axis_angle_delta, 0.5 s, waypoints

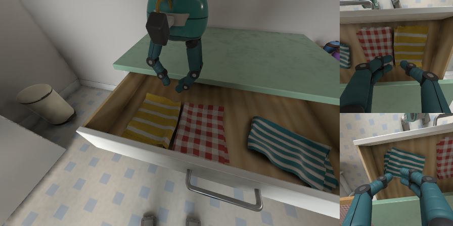R 261 -398 891, 1 0 -100, 36 93 0, 16, tips 0 -17 146, 12 16 147, -12 16 146. L 396 -8 883, 2 1 -100, 35 94 1, 16, tips 0 17 145, 12 -16 147, -12 -16 147. Base. Head 0 52. Camera 184 1 1037, 62 0 -78, 0 -100 0

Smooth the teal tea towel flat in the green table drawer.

right position: 0.1 -0.1 -0.1; gripper: 1.5; thumb: 0.0 0.0 -0.1; index: 0.0 0.0 0.0; middle: 0.0 0.0 0.0
left position: 0.1 0.0 0.1; gripper: 1.6; thumb: 0.0 0.0 0.0; index: 0.0 0.0 0.0; middle: 0.0 0.1 0.0
base: -1.3 -7.7 -5.8
head: -0.1 0.0
